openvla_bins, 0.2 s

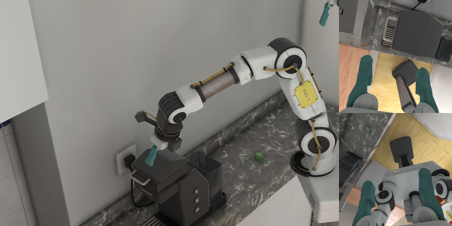R 509 -282 1720, 6 83 55, 99 -10 4, 72. L -24 113 1569, -18 66 73, 71 -43 56, 72. Camera 1353, -6 -83 -55

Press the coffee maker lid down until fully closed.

129 128 128 128 128 128 255 129 127 128 128 128 128 253
